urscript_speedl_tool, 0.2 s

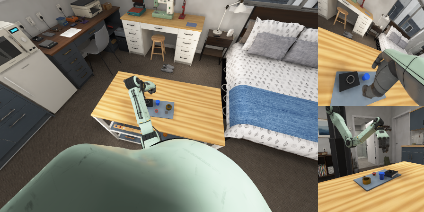R -81 693 552, 0 100 0, 65 0 76, 40, tips 20 13 146, 21 92 136, 8 53 90, -14 48 80. Camera 884, 1 84 53, 100 -1 0

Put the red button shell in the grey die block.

speedl(in_tool([-0.087, -0.002, 0.080, 0.01, 0.02, 0.19]), a=5)
rq_move(189)
set_thumb([0.011, 0.034, -0.054])
set_index([0.001, -0.006, -0.001])
set_middle([0.000, 0.000, 0.000])
set_ring([0.000, 0.000, 0.000])
